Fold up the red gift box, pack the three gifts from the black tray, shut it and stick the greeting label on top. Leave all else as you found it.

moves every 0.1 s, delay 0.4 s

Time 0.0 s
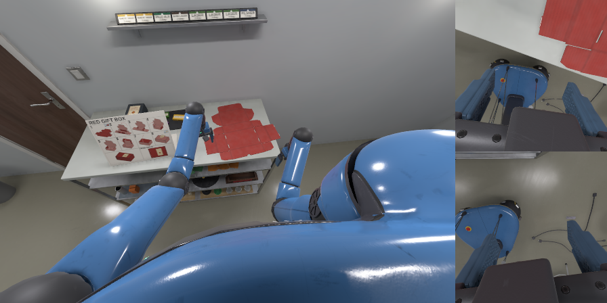C557 R580687352500600500596500529094e554651280 L466671374500600500596500530094e454625295 E483558

hold
B502498499
B506491495
B512483491
B518475487
B523467483
B526461480
B529458478
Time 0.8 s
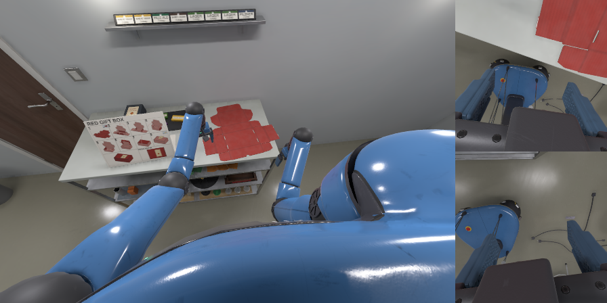C557 R581686353501600500596499529094e555651281 L466671374500600501596499530094e455625296 E483558

B530456477
B530455476
B530457477
B528460479
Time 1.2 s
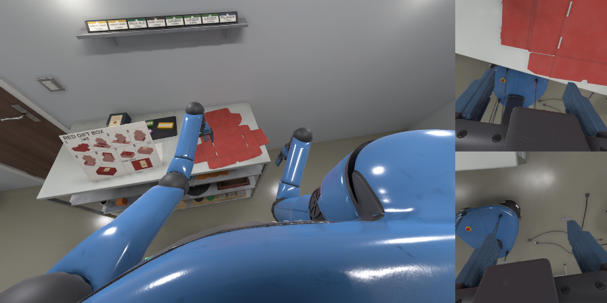C557 R580687352500600500596500529094e552651278 L466671373500600500596500530094e452625292 E483558

B525463481
B521469483
B517477487
B511485492
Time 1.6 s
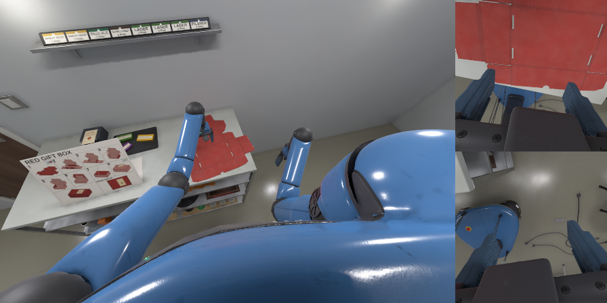C557 R580687352500600500596500529094e552651278 L466671374500600500596500530094e452625293 E483558

B505493496
hold
hold
hold
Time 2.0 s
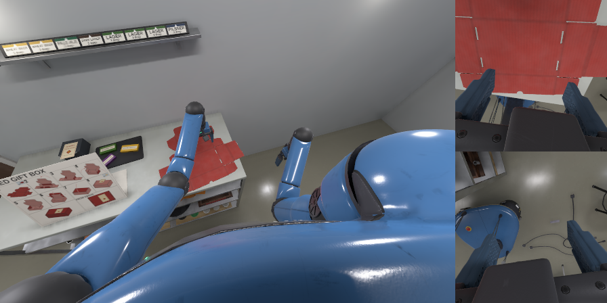C558 R580687352500600499596500529094e552651278 L465671373500600500596501530094e452625293 E483558

hold
hold
hold
hold
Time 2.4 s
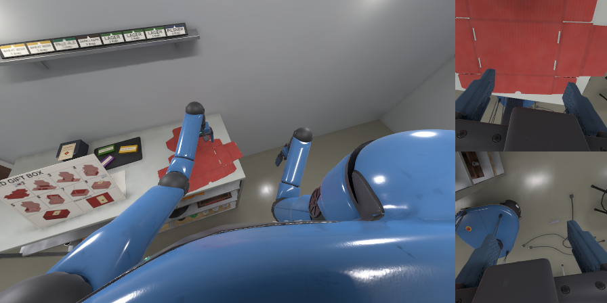C557 R581686353500600500596500529094e555651281 L466671374500600500596500530094e455625296 E483558

hold
hold
R499501499 L499501499
R500507500e500507500 L500507500e500507500
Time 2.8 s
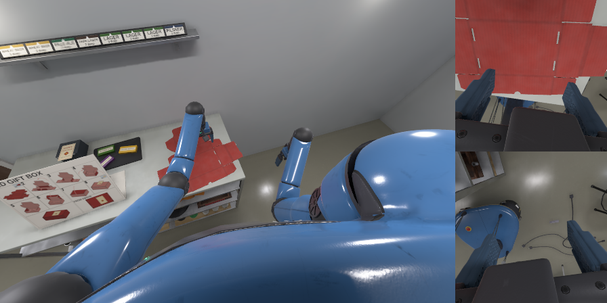C557 R580687352500600500596500529094e554651280 L465671373500600500596500530094e454625295 E483558

R501515501e500515500 L501515500e500515500
R501518501e500519500 L501518500e500519500
R500515500e500517500 L500515501e500516500
R500507499e500510500 L500508500e500509501
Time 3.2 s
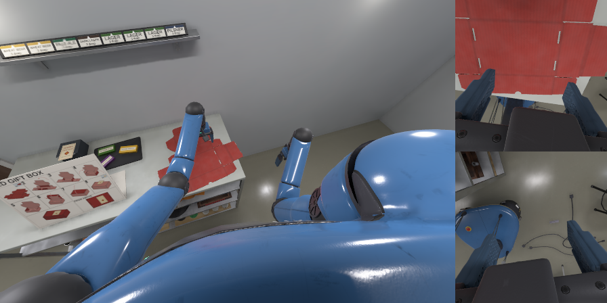C557 R580687352500600500596500529094e555650281 L466671374500600500596500530094e455624296 E483558

hold
hold
hold
R500501500 L500500500
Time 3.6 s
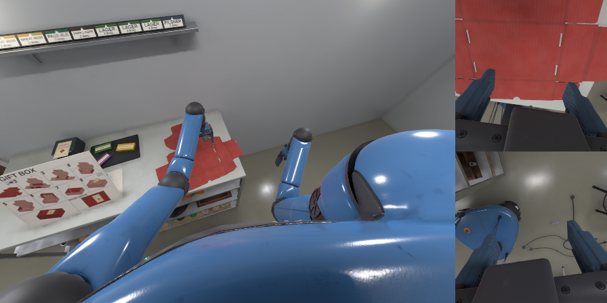C557 R580687352500600500596500529094e554650280 L466671373500600500596500530094e454624295 E483558

R499501501 L500500500500500500476
R483501510502499500500 L496507488504508504500
R462502522504498500500 L491515471509518509500
R448502525505498500500 L488518462511525510500
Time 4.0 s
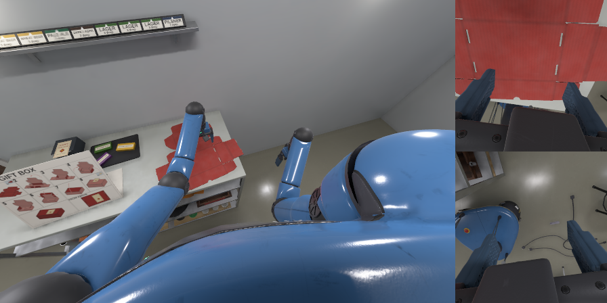C557 R580687352500600500596500529094e554651280 L466671374500600500596500530094e454625296 E483558

R444502523505498501500 L488515462510528508500
R443503521505498502500 L492517462508529508500
R443503520505498502500 L499522461507529509500
R442503519504498502500 L506525458505526511500
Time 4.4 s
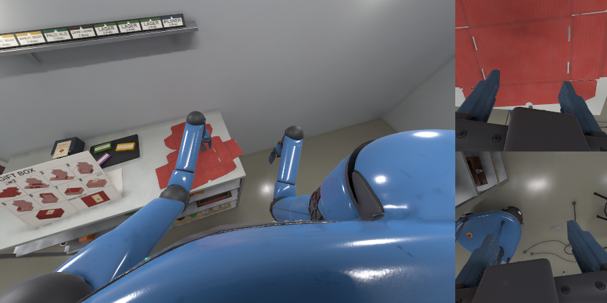C557 R569688358500600503595499531094e552651280 L463675365493599510599506512074e454633286 E483558

R442503518504498503500 L509524454504524514500
R442504518505498503500 L508522452505523515500
R442503517505498503500 L505519450505522516500
R442503518504498503500 L501516450506522517500
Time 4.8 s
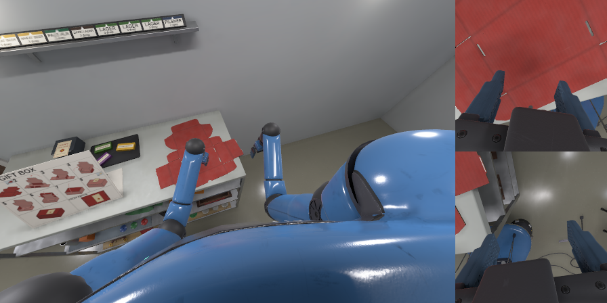C557 R544689368498599510594498534094e548650284 L462684349488596527593520470070e452647261 E483558

R442503519504498502500 L497514452507523517500
R442503519505498502500 L495519463507522517500
R442504520505498503500 L494526477506520515500
R442504519504498503500 L496521488504514510500
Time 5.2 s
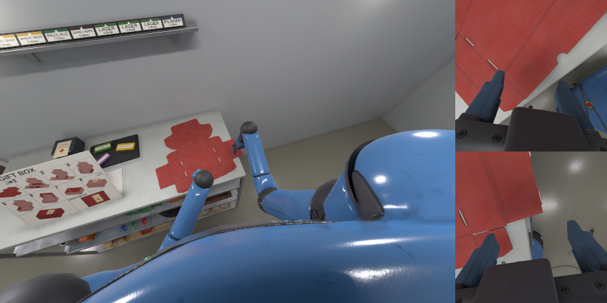C557 R518691376494598516593499537094e542648289 L464693327477589540570544443070e446653234 E483558

R442504518504498502500
R442505516505498502500 L500501500
R441506513505498503500
R446514509504498503500
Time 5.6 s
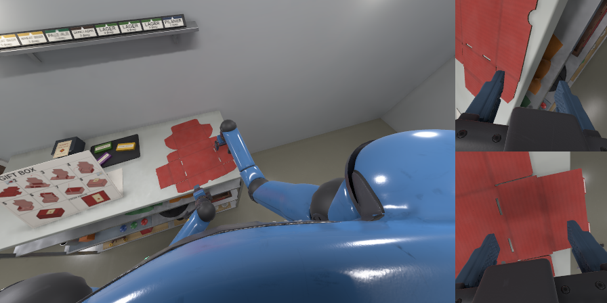C557 R492693384491597522592499539094e533644298 L462702313472578557536563431070e435651215 E483558

R453525505504498502500
R470521502503498502500
R488509501
hold
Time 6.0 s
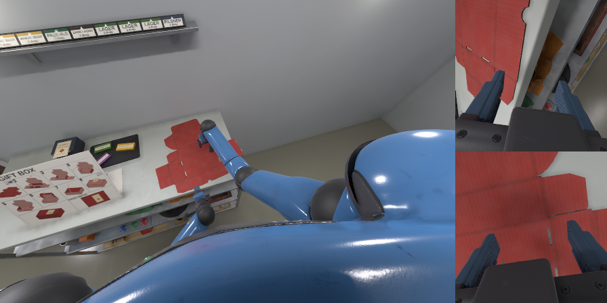C557 R466696390487595528591500542094e520636306 L462703312472577558533564431070e433650213 E483558

hold
hold
hold
R499508499
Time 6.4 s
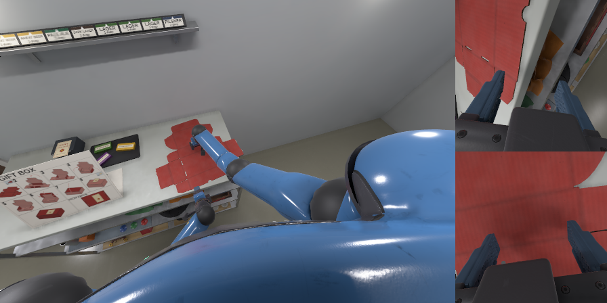C557 R456703391485594531590500544094e512629311 L462703312472577558534564431070e433650213 E483558

R498516498
R499516498
R500511500
R501506500
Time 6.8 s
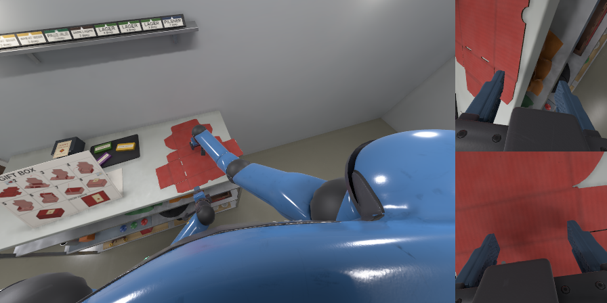C557 R456703391485594531590500544094e511629311 L462703312472577558534564431070e433650213 E483558

hold
hold
hold
R504503492498500499500
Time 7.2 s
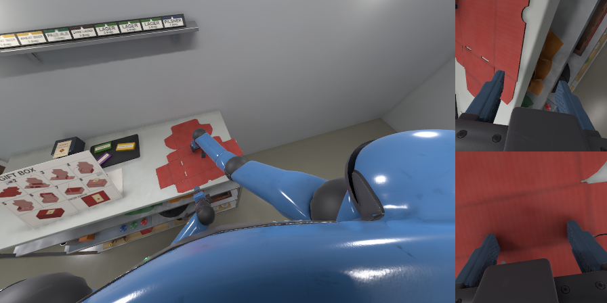C557 R455709391485594531590500544094e510627313 L462703312472577558534564431070e433650213 E483558

R508503484497500499500
R510504480496500498500
R510504480496500498500
R510504480496500498500
R510504480496500498500
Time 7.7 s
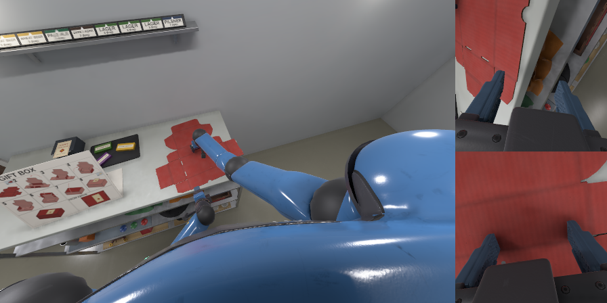C557 R456709390485594530590500544094e510628312 L462703312472577558534564431070e433650213 E483558

R510504481496500498500
R510504481495500498500
R510504480495500498500
R510504481496500498500
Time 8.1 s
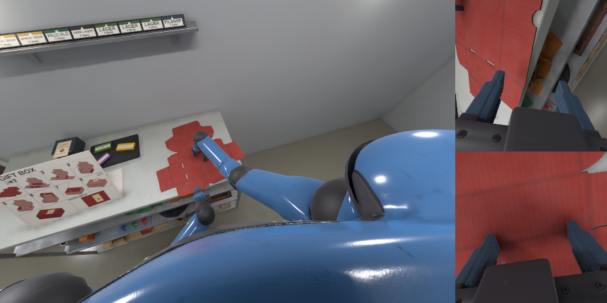C557 R459709382487596526590500544094e514634306 L462703312472577558534564431070e433650213 E483558

R507504487
hold
hold
hold
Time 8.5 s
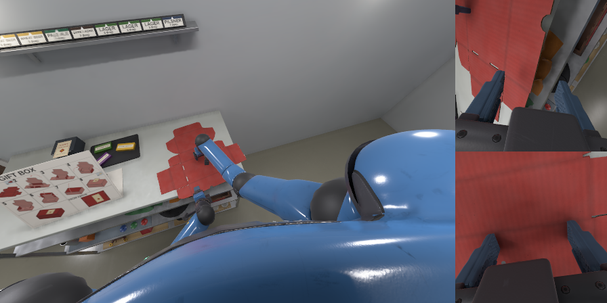C557 R463710375490597521590500544094e518638301 L462703312472577558534564431070e433650213 E483558

R501505498 L501508506500501500500
L502515512
R501506498 L502517515500501500500
L500516515500502500500
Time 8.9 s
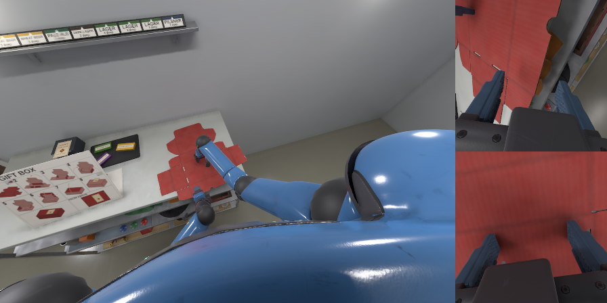C557 R464710372490598520590500544094e519640299 L462703312472577558534564431070e433650213 E483558

L496511517
L494504518
L495493513
L497483507
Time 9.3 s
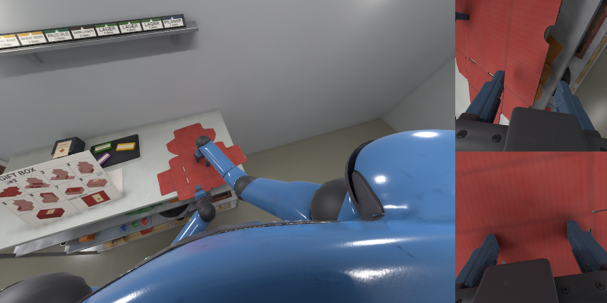C557 R464710372490598520590500544094e519640299 L463708317473577558533564431070e435651216 E483558

L497478506
L497477507
L496476511
L494477516
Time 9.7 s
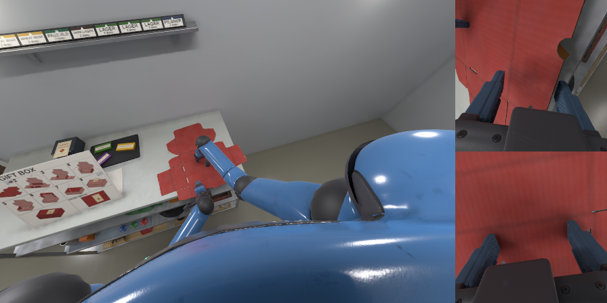C557 R464710372491598520590500544094e519640299 L461710323474577558532564430070e439652219 E483558

L492480522
L491483525
L490488525
L489492526
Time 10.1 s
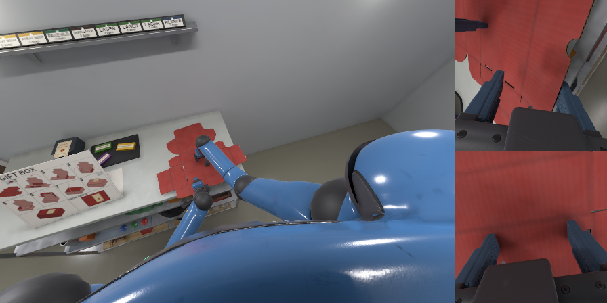C557 R464709373490597520590500543094e519640300 L459700325474577558532563429072e439652220 E483558

L489497527
L490502525
L493502516
hold
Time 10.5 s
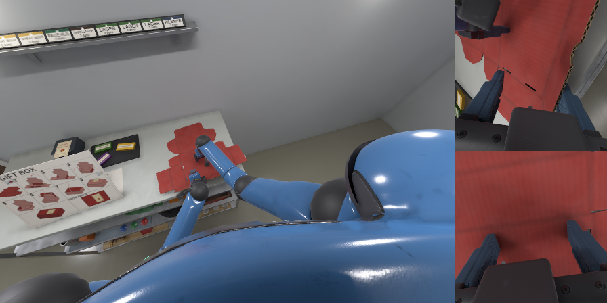C557 R464709373490597520590500543094e519640299 L456693333474577558532563429071e443652225 E483558

hold
hold
hold
L503504491499501500460
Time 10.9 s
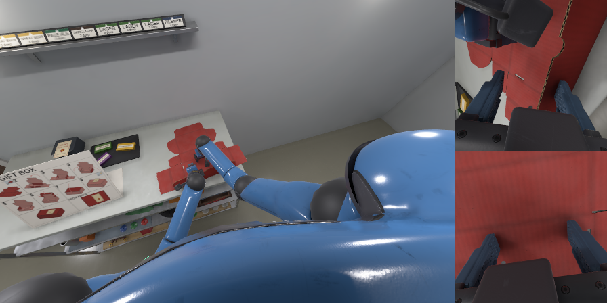C557 R464710373490597520590500543094e519640299 L452693342474577558532563429071e445653231 E483558

L507507481498502499460
L508514479495501498460
L507522481493500497500
L507525483491500497460
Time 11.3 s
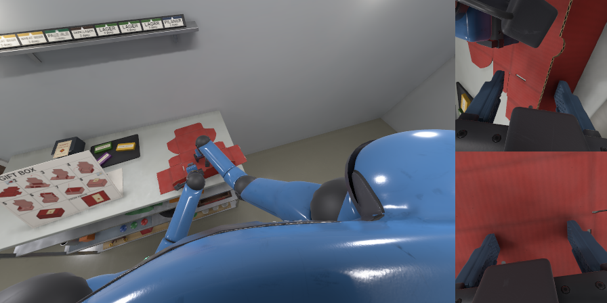C557 R464710373490597520590500543094e519640299 L452693342474577558532564430070e445653231 E483558

L507524485491500497460
L505515491495500498467
L501505497498500499500
L500501500
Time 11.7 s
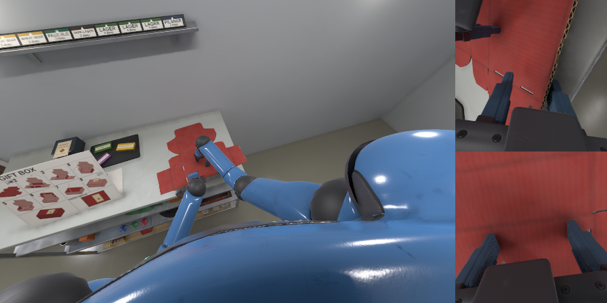C557 R464710373490597520590500543094e519640299 L456700332478583552533556424040e444653227 E483558

hold
hold
R510487502497500501460
R519470507495501503460
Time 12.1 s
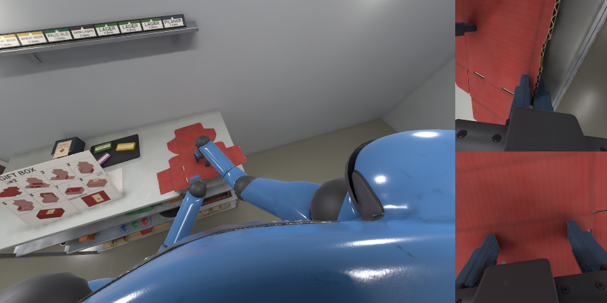C557 R464710372490598520590500543094e519640299 L457705329480586546534550421007e444653226 E483558

R528466515493502507460 L499500499502501499500
R536474519491502508500 L498500498505502499500
R541481522490503509460 L498499498507502499500
R541485524490503509460 L498499498507502499500
R542491524489503509460 L498499498506502498500
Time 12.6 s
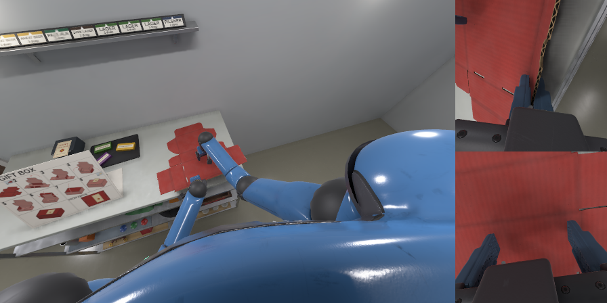C557 R468703374489598517590503543094e522641299 L457705329480586546534550421007e444653226 E483558

R543496524489503509460 L498498497506502498500
R543499523490503510460 L498498497507501498500
R540498522491503509500 L499499498507501498500
R525498513494502505500 L499499498506502498500
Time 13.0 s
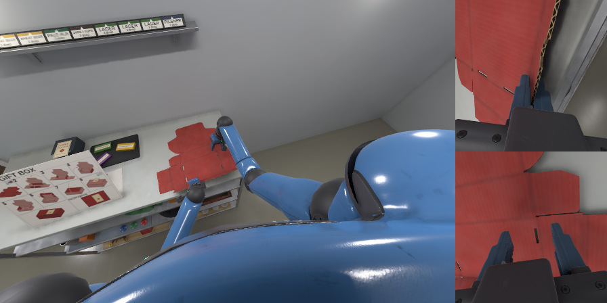C557 R485694383476597503590522537054e530639307 L456704328482582554532557424007e442652221 E483558

R508499504 L498499497507503498500
L498499497507502498500
R498502499 L498499496506502498500
R499513500 L499499498504501498500
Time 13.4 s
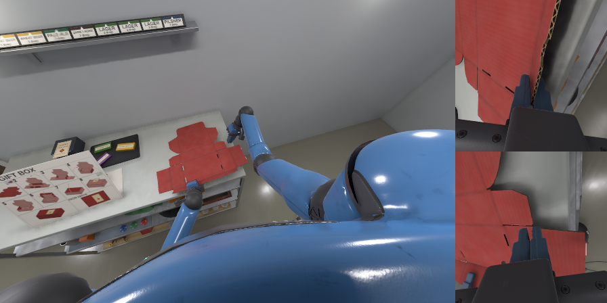C557 R504693393461592489587540528000e539631321 L455704327484577562531564429007e440651215 E483558

R499524500
R499528500
R497527500
R488520497
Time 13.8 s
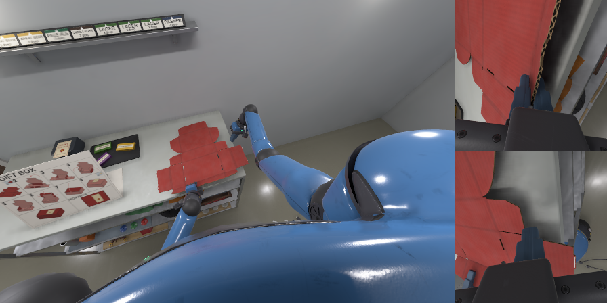C557 R506693394460591488587542527000e540629323 L455703325487571569529570434007e438650209 E483558

R480510494
R481495494
R487482496
R490483496500500502500 L501502500499500501500
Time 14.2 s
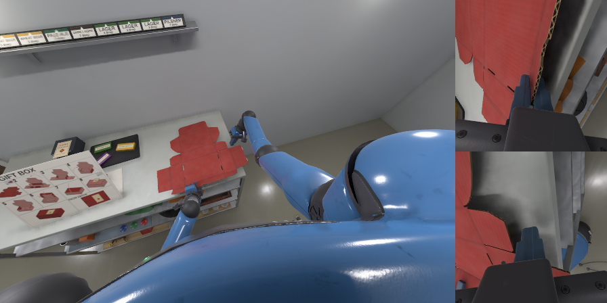C557 R505705394460591487587542527000e539626326 L454703325487570570529570435007e438650209 E483558

R489490495498500505500 L502504501499501503500
R487494495498500506500 L503504502499501504500
R484496495498500506500 L503504502499501504500
R480500493498500506500 L502504501499501505500
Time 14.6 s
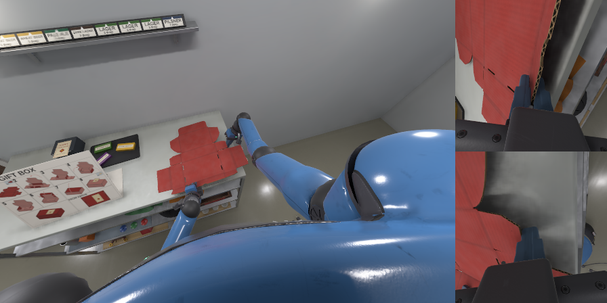C557 R498703392461591488587541527000e536628324 L455703325486570570529570435007e438650209 E483558

R478502493498500505500 L502504501499501505500
R476503492499500503500
R475504492 L500501499
R476509493
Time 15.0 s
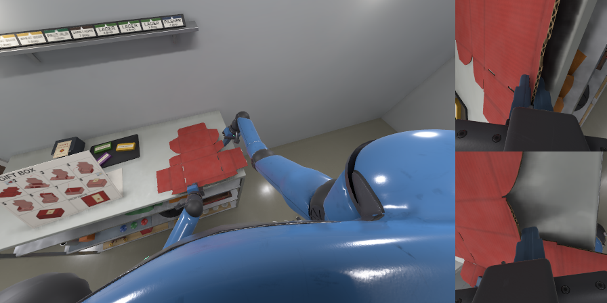C557 R492700390454588486584548526000e535629322 L455705325481571568525570433007e438650211 E483558

R480513494
R488509496
hold
R500500501
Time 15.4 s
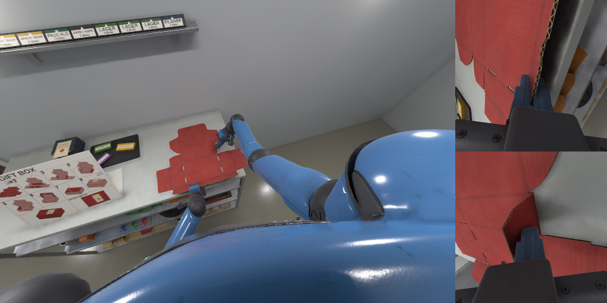C557 R482702387450585484581553525000e532628322 L456706326479570568522571433007e438651213 E483558

hold
hold
hold
hold
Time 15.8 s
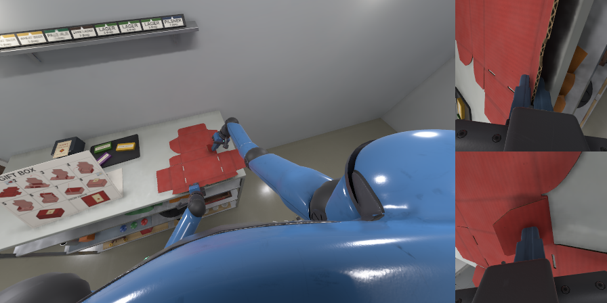C557 R476705385450585484581553525000e529627323 L456706326479570568522571433007e438651213 E483558

hold
R500500501
hold
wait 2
R515486504501499500500
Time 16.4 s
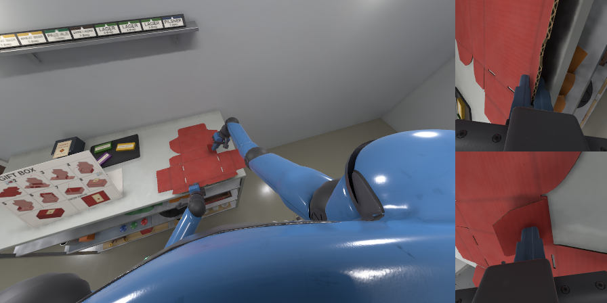C557 R476705385449585484581553525000e529627323 L455706326479570568522571433007e438651213 E483558

R530473507503498499500
R534476499505500499500
R532485490508502498500
R531489485510502497500
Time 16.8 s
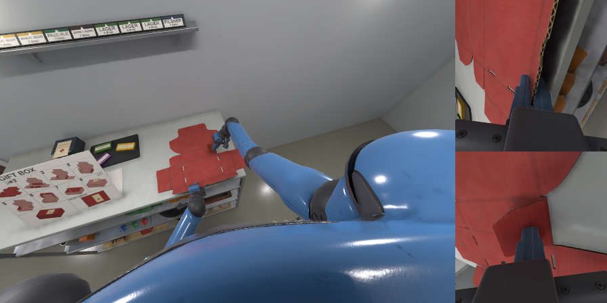C557 R477704385450585484581553525000e529626323 L456706326479570568522571433007e438651213 E483558

R530490480513502495500 L500499500500500499500
R529491475516503493500 L500498500500500498500
R529493470518504491500 L500497500501501497500
R529496465521505490500 L499496499502501496500
